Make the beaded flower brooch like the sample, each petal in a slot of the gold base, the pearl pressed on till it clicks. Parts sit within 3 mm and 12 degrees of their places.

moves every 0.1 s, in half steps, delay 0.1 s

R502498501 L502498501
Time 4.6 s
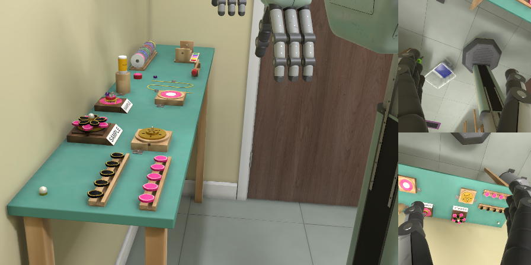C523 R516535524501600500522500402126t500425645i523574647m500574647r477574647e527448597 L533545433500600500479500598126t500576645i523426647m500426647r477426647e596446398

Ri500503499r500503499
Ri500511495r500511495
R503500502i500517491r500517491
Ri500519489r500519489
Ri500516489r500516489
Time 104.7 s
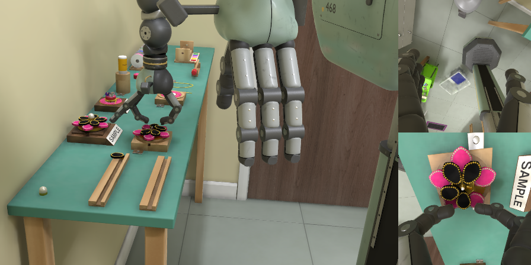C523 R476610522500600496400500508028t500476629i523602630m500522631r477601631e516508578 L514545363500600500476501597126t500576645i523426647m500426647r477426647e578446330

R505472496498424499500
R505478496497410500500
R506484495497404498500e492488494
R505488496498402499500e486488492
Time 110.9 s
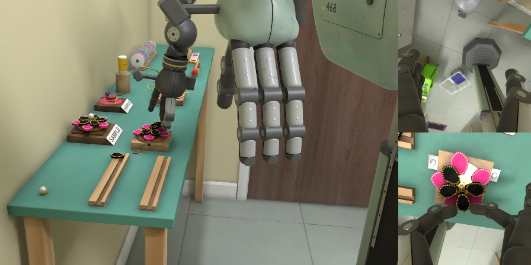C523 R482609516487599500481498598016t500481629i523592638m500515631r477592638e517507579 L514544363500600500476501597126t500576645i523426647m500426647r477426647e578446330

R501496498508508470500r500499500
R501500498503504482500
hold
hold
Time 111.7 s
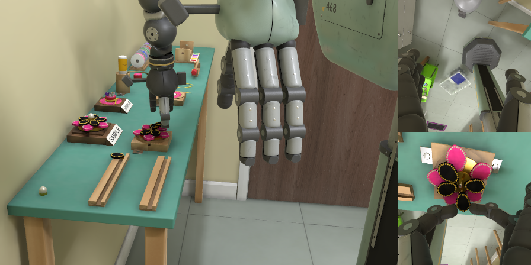C523 R483608516506600504485496599016t500481629i523592638m500515631r477590638e508505571 L514545363500600500476500597126t500576645i523426647m500426647r477426647e578446330

R503506500
R503504500499498502500
R503504500
R502504501
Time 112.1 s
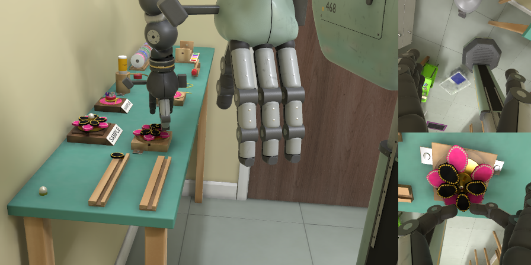C523 R483610516505600504484497599016t500481629i523592638m500515631r477590638e508505572 L514545363500600500476501597126t500576645i523426647m500426647r477426647e578446330

R500504500
R500504500500500503500
R501504498498500506500
R503506500498500509500
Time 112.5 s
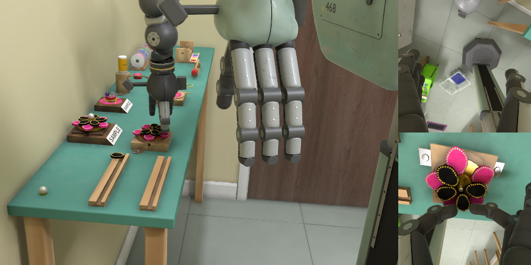C523 R482611516503600504484497599016t500481629i523592638m500515631r477590638e508506572 L514545363500600500476500597126t500576645i523426647m500426647r477426647e578446330

R503506500500500507500
R503502500499500504500
hold
hold
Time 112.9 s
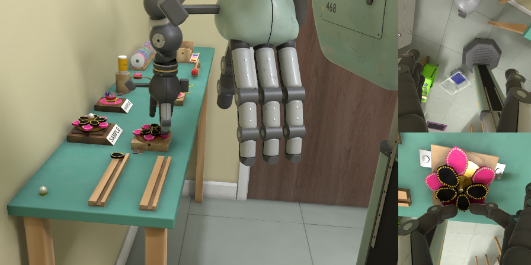C523 R482612516499600503484497599016t500481629i523592638m500515631r477590638e509506573 L514545363500600500476500597126t500576645i523426647m500426647r477426647e578446330

Rt500501500m500498499
Rt500499500m500499500
Rm500501500
hold
Rt500498500m500502500
Rt500496500i500504497m500505500r500505497
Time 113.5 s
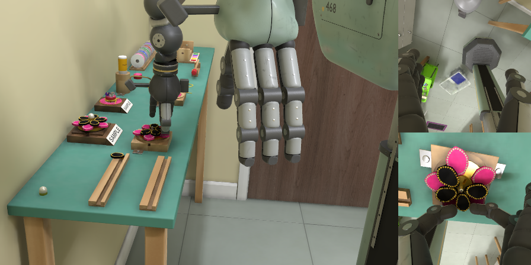C523 R482612516499600503484497599017t500480629i523592638m500515631r477590638e510506573 L514545363500600500476501597126t500576645i523426647m500426647r477426647e578446330

Ri500507495m500506500r500508495
Rt500498500i500508494r500508494
Ri500506495r500507495
Ri500504497r500505496
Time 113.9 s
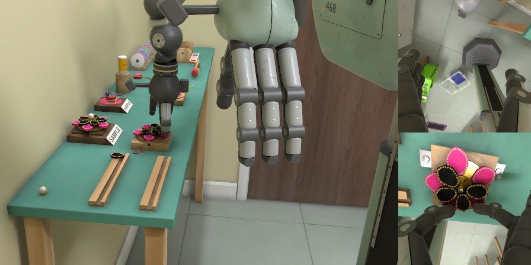C523 R482612516499600503484497599026t500477629i523598633m500520631r477597634e509506573 L514545363500600500476501597126t500576645i523426647m500426647r477426647e578446330

hold
Ri500502498r500501499
R501490498500504500500
R498472496500512500500
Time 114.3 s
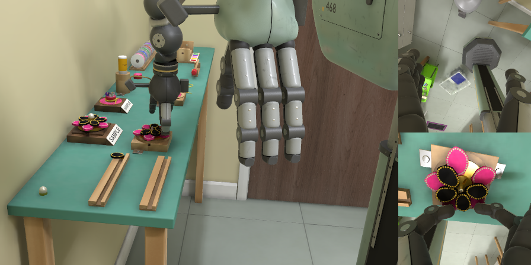C523 R482612516499600503484497599027t500477629i523602630m500521631r477602630e509506573 L514545363500600500476501597126t500576645i523426647m500426647r477426647e578446330

R493462490500536500500r500501499
R485464481500568500500
R478474473497590500500e475488476
R475480470499600502500e471490472
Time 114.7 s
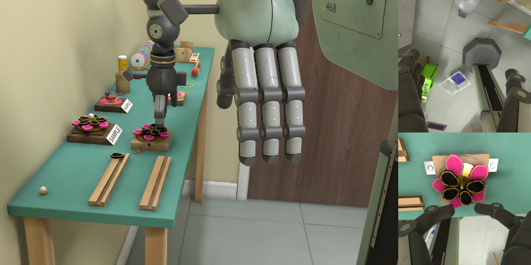C523 R480606514500600503512497599027t500477629i523602629m500521631r477602629e508505572 L514545363500600500476501597126t500576645i523426647m500426647r477426647e578446330

R475486470499602502500e472492474
R475490470499604502500
R475492470499602502500
R475496470497602500500
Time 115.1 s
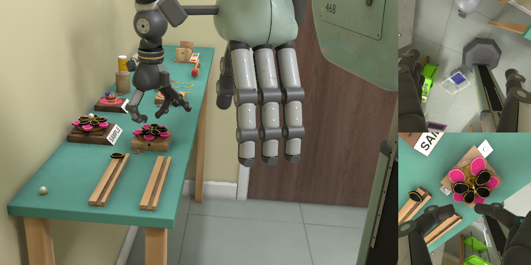C523 R474603507501600502577498564027t500477629i523602629m500521631r477603629e503503567 L514545363500600500476501597126t500576645i523426647m500426647r477426647e578446330

R475498470499604502500
R476500472499604502500e478504470
R476502472499604502500e478502473
R475504470499604502500
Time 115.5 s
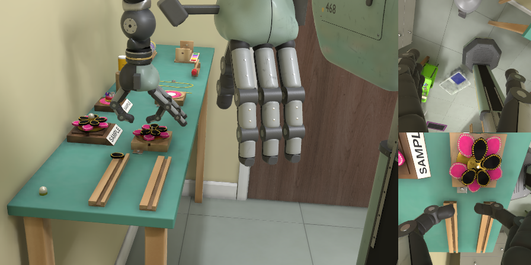C523 R469603501502600500600498493027t500477629i523602629m500521631r477603629e498504562 L514545363500600500476501597126t500576645i523426647m500426647r477426647e579446330

R475506470500602503500
R475510470500602503500
R476514472500600500500
R478518473500600500500e477516465
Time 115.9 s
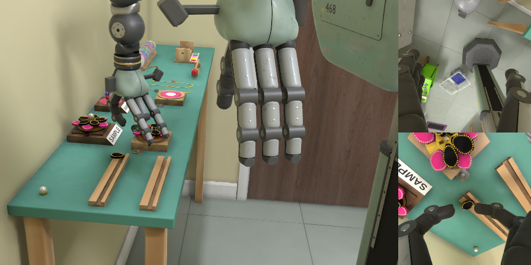C523 R463605495500600500566499425027t500477629i523602629m500521631r477603629e493507556 L514545363500600500476501597126t500576645i523426647m500426647r477426647e579446330

R478524476500590503500e480516467
R483530479500574503500e485520473
R488532486499554502500
R495530494500530500500
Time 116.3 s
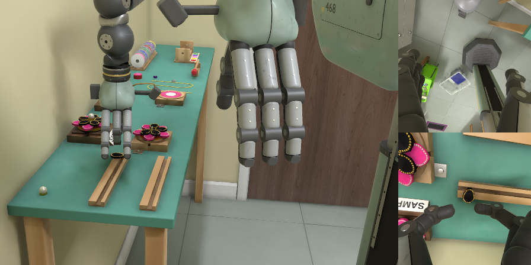C523 R458610489500600500506500400027t500477629i523602629m500521631r477603629e489511549 L514545363500600500476500597126t500576645i523426647m500426647r477426647e579447330

R500520497500512500500
R501510498
hold
R502498501
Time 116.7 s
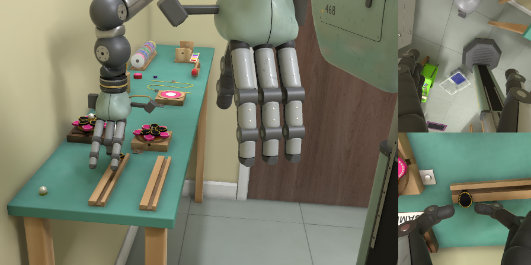C523 R457615488500600500492500400027t500477629i523602629m500521631r477603629e488514547 L514545363500600500476500597126t500576645i523426647m500426647r477426647e579447330

hold
R500500500
R498506499
R500510497
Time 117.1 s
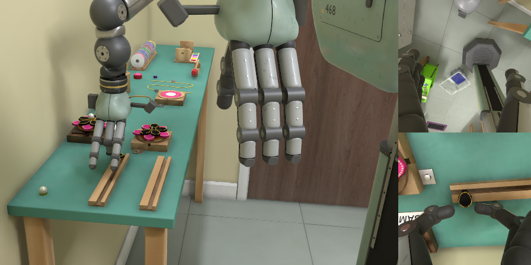C523 R457615488500600500492500400027t500477629i523602629m500521631r477603629e488514547 L514545363500600500476500597126t500576645i523426647m500426647r477426647e579447330

R501512498
R502510501
R503506502
hold
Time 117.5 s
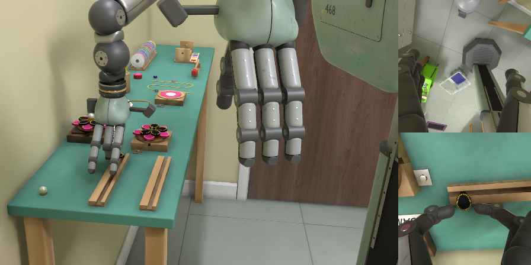C523 R456618488500600500492500400027t500477629i523602629m500521631r477603629e488515546 L514545363500600500476500597126t500576645i523426647m500426647r477426647e579447330

R503500500
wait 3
Rt500504500m500496500
Rt500505500m500495500
Rm500495500
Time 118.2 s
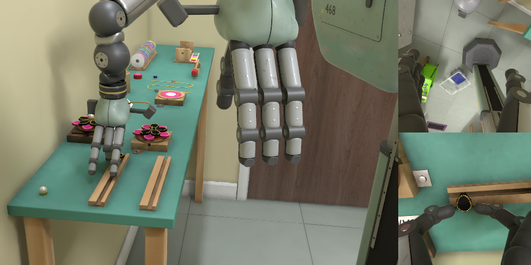C523 R456618488500600500492500400026t500477629i523602629m500521631r477603629e488516546 L514545363500600500476500597126t500576645i523426647m500426647r477426647e579447330

Rt500504500m500495500
Rt500500501m500495500
Rt500500499i500499501m500497498r500498501
Rt500501498i500494505m500496497r500494505
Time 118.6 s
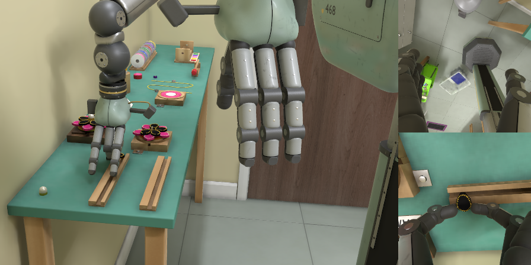C523 R456618488500600500492500400018t500481630i523602629m500516631r477603629e488516546 L514545363500600500476500597126t500576645i523426647m500426647r477426647e579447330

Rt500503498m500495498r500494505
Ri500494505m500496499r500494504
Ri500494505m500497499r500494505
Rr500495504
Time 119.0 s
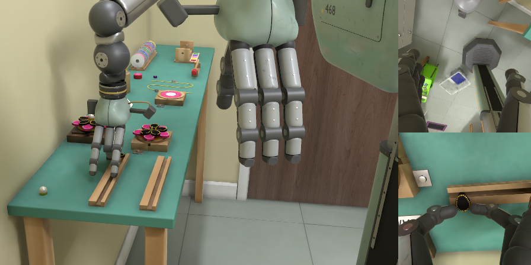C523 R456618488500600500492500400017t500480629i523597634m500515631r477596634e488516546 L514545363500600500476500597126t500576645i523426647m500426647r477426647e579447330

Ri500498502r500496503
Ri500499500
hold
hold
